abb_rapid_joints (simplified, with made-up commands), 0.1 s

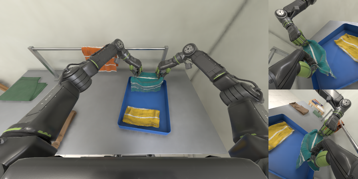R joints 69 38 -61 67 103 -77 -61, 564 -188 199, 0 6 -100, 13 99 5, 0, tips 17 44 122, 22 59 126, 5 57 126, -13 51 121, -27 53 110. L joints 78 6 -69 39 104 -77 -71, 588 -13 198, -1 -5 -100, 13 99 -5, 0, tips 16 -44 121, 19 -59 126, 4 -57 125, -13 -52 122, -28 -54 110. Torso joints 471. Base. Head 0 52. Camera 101 -2 652, 61 0 -79, 0 -100 0
T_ROB_R: MoveAbsJ [68.6,37.9,-60.9,66.6,103.3,-76.9,-61.3], v10, fine, tool0;
T_ROB_R: g_MoveTo 0.0;
T_ROB_R: Set_thumb [17.2,44.3,121.8];
T_ROB_R: Set_index [21.5,58.8,126.1];
T_ROB_R: Set_middle [4.6,57.5,126.0];
T_ROB_R: Set_ring [-12.6,50.8,121.5];
T_ROB_R: Set_little [-27.5,52.6,109.5];
T_ROB_L: MoveAbsJ [77.5,5.7,-69.2,38.7,104.3,-77.0,-70.6], v10, fine, tool0;
T_ROB_L: g_MoveTo 0.0;
T_ROB_L: Set_thumb [16.1,-44.3,121.4];
T_ROB_L: Set_index [19.5,-58.6,125.6];
T_ROB_L: Set_middle [4.0,-57.0,124.6];
T_ROB_L: Set_ring [-12.6,-51.8,122.1];
T_ROB_L: Set_little [-27.9,-54.0,109.6];
Set_torso [470.7];
Set_base [0.0,0.0,0.0];
Set_head [0.0,52.1];

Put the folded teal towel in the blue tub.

T_ROB_R: MoveAbsJ [66.8,38.6,-60.9,68.2,102.9,-75.6,-61.2], v100, fine, tool0;
T_ROB_R: Set_thumb [17.9,64.0,112.5];
T_ROB_R: Set_index [20.0,40.8,119.0];
T_ROB_R: Set_middle [4.9,48.1,121.6];
T_ROB_R: Set_ring [-12.6,51.2,121.5];
T_ROB_R: Set_little [-27.4,52.5,109.5];
T_ROB_L: MoveAbsJ [76.8,7.4,-72.5,41.8,106.6,-74.5,-70.0], v150, fine, tool0;
T_ROB_L: Set_thumb [18.2,-63.2,112.3];
T_ROB_L: Set_index [19.6,-42.6,119.4];
T_ROB_L: Set_middle [4.7,-50.6,121.6];
T_ROB_L: Set_ring [-12.6,-52.5,122.0];
T_ROB_L: Set_little [-27.8,-54.9,109.6];
